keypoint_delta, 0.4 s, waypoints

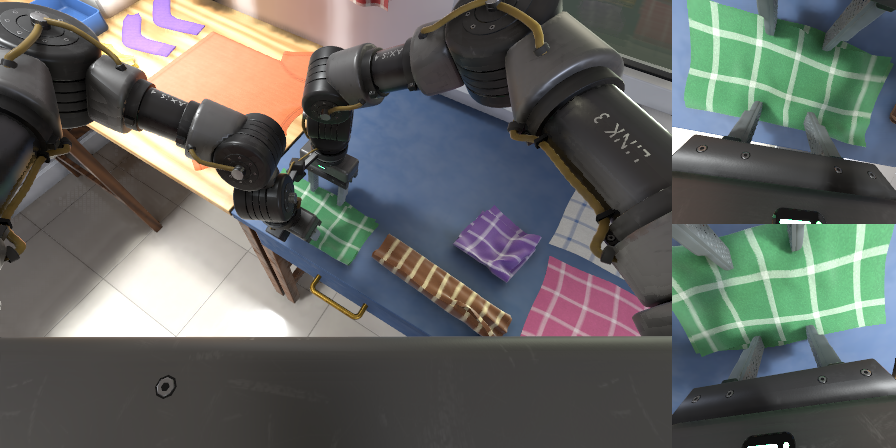R -19 616 410, -5 100 -6, -85 0 53, 60. L -72 615 322, 16 95 25, 85 0 -53, 60. Base. Head 0 62. Camera 1410, 0 88 47, 100 0 0

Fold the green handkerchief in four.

R501505501496500501504501496 L500504502496500501504501496 B500500500 E499500
